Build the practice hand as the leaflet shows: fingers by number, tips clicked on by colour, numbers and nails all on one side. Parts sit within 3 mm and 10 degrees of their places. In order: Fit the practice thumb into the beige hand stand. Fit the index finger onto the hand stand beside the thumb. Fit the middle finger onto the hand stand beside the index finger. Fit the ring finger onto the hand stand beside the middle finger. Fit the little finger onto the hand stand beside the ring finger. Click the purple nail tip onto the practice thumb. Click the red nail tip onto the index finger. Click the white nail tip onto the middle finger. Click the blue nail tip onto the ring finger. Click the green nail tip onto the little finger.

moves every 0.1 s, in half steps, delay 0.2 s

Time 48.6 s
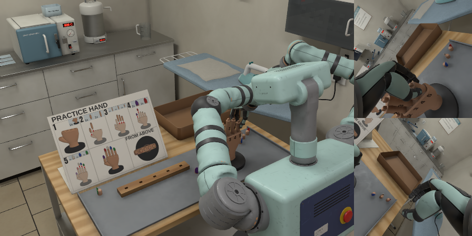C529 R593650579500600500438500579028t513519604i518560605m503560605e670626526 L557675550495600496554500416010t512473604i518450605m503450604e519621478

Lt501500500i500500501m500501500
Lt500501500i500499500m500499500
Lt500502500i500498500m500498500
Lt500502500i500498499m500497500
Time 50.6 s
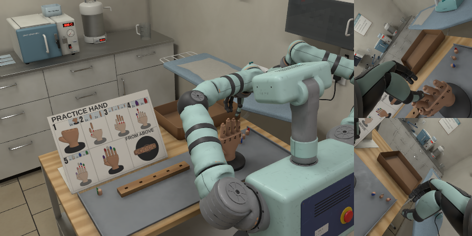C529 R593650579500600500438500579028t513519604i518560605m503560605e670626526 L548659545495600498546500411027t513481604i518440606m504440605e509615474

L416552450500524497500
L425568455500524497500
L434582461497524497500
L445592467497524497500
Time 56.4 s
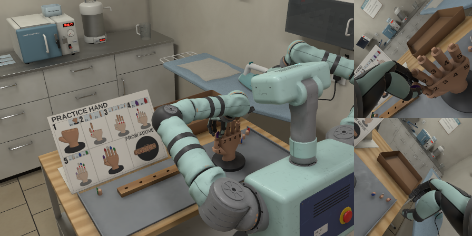C529 R593650579500600500439500579028t513519604i518560605m503560605e670626526 L534677535499600502564502423011t513473604i517449605m503450605e491624470

L499502496t500490497m501503499
Lt500488497
Lt500487496i500510496
Lt501487496
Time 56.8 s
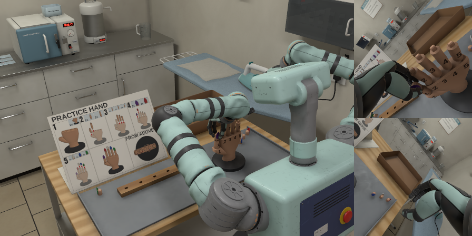C529 R593650579500600500438500579028t513519604i518560605m503560605e670626526 L534678535499600502564503423011t512473604i517449605m503450605e491625471

L500500497
L500500497500498500500t502483494i499511496m500505498
L499502496503494500500t503480492i499513495m500506498
L499504496504490502500i499514495
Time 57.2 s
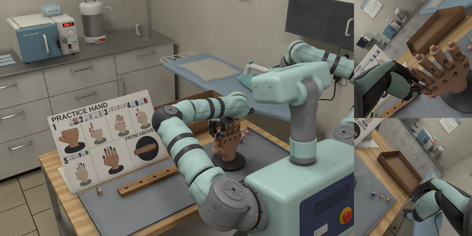C529 R593650579500600500438500579028t513519604i518560605m503560605e670626526 L534678535499600502564502424011t512473604i518449605m503449605e491625471

L500508497
L500512497
L497514497m501507498
L497514497i499515494
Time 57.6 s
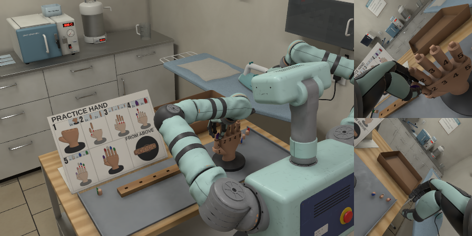C529 R593650579500600500438500579028t513519604i518560605m503560605e670626526 L535679535498600504568505427010t512472604i518449605m503449605e492624471

L499516499
hold
L499502496
L499500496
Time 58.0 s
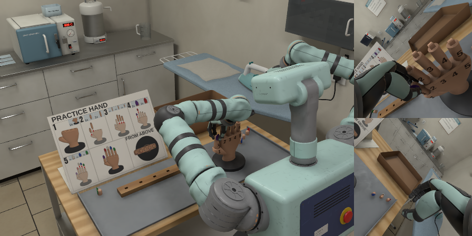C529 R593650579500600500438500579028t513519604i518560605m503560605e670626526 L535680535498600504568505427010t512472604i517449605m503450605e492625471

L499500499
hold
hold
Lt502487496i500510497m500504498
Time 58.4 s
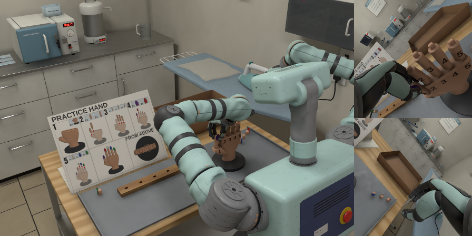C529 R593650579500600500438500579028t513519604i518560605m503560605e670626526 L534680535498600504568504427010t512472604i517449605m503450605e492625471

Lt500497499i500502499m500501499
Lt500501500i500499500m500499500
Lt500502500i499499500m500499500
Lt500502500i499498500m500498500
Lt500502500i500498500m500497500
Lt500507500i500493500m500492500
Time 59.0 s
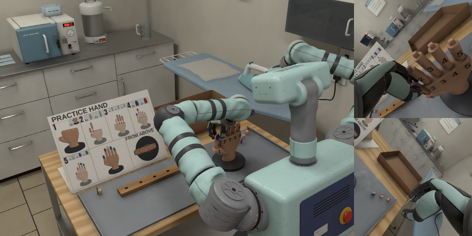C529 R593650579500600500438500579028t513519604i518560605m503560605e670626526 L534680535498600504568504427014t512474604i517447605m503448605e492625471

Lt501506500
hold
Lm501498500
R497500500500496500500 L499490496
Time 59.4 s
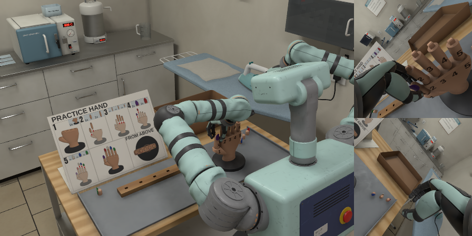C529 R593650579500600500438500579028t513519604i518560605m503560605e670626526 L534681535498600504568504427026t512480604i517441605m503441605e492625471

R490508507501488501500 L499474496
R483522513501478501500 L495456494t500500501
R477546519500464500500 L481440488
R472566523500452500500 L461432476500504500500
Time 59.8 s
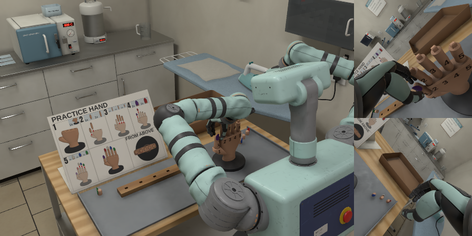C529 R592652581500600500433500575028t513519604i518560605m503560605e670626527 L534677535498600504568504427028t512481604i517440605m504440605e492623471

R471576527500442500500 L434440461499506499500
R469582526501432499500e459544538 L411450449499506499500
R469584526503428500500e450552541 L400460442497506500500
R471582524501430501500e438558542 L400464442497508500500
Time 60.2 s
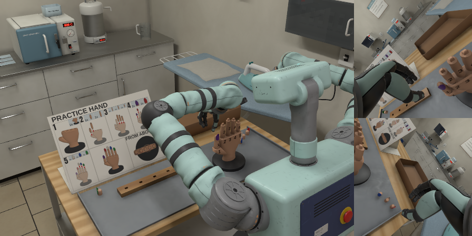C529 R586668587500600499410501543028t513519604i518560605m503560605e665633532 L524664529499600504566504425028t512481605i517440605m504440605e484617463

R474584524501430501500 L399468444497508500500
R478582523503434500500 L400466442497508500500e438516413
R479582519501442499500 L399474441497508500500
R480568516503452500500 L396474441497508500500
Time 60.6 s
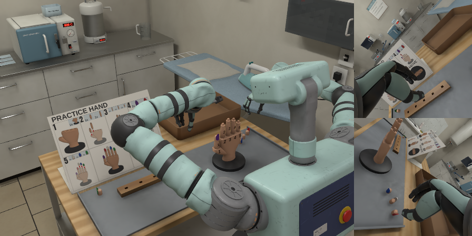C529 R580687593500600499400499491028t513519604i518560605m503560605e652644541 L501657517499600503561503421028t512481605i517440605m504440605e467617444

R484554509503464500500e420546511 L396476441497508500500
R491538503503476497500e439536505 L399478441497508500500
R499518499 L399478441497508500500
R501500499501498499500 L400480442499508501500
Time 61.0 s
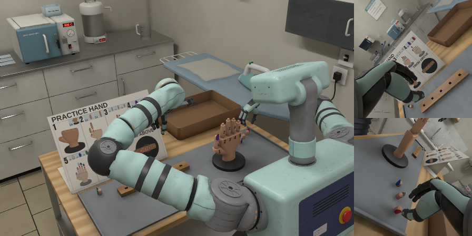C529 R576702596499600499409499459028t513519604i518560605m503560605e634656545 L479652505500600502556502417028t512481605i517440605m504440605e456621422

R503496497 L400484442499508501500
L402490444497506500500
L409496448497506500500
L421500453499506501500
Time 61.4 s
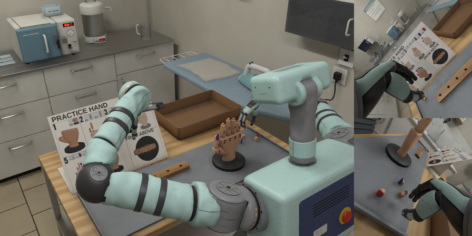C529 R576703596500600500410500456028t513519604i518560605m503560605e630658545 L457648492500600501550501414028t512481605i517440605m504440605e454625403

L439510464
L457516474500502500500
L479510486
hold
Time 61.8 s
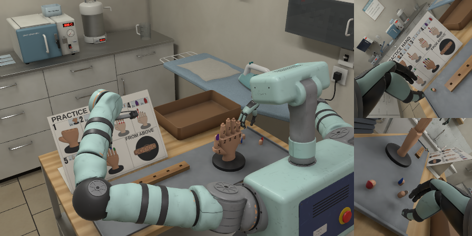C529 R576703596500600500410500456028t513519604i518560605m503560605e630658545 L441650483500600500547500412028t512481605i517440605m504440605e455627392

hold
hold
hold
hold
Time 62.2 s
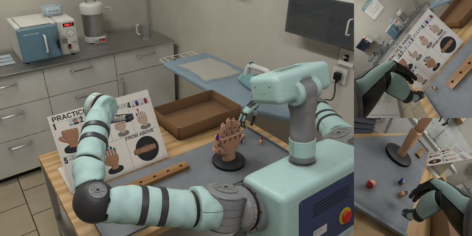C529 R576703596500600500410500456028t513519604i518560605m503560605e630658545 L439651482501600500547500412028t512481605i517440605m504440605e455627390

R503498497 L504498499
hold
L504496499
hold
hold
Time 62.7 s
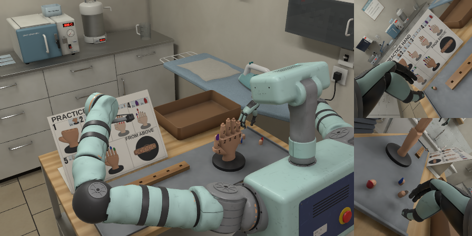C529 R576703596500600500410500456028t513519604i518560605m503560605e630658545 L439651482500600500547500412028t512481605i517440605m504440605e455627390

R508482488
R514470476500498500500e531502496
R527472456
R536480436500496500500
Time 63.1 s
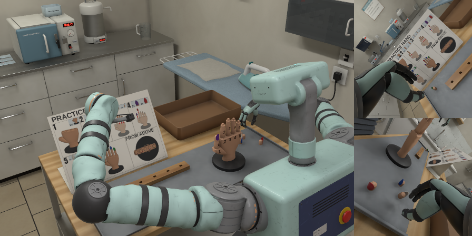C529 R577701595500600500410500456028t513519604i518560605m503560605e632658545 L439651483501600500547500412028t512481605i517440605m504440605e455627390

R541494429499494501500
R539508431
R529520446499496501500
R518526467
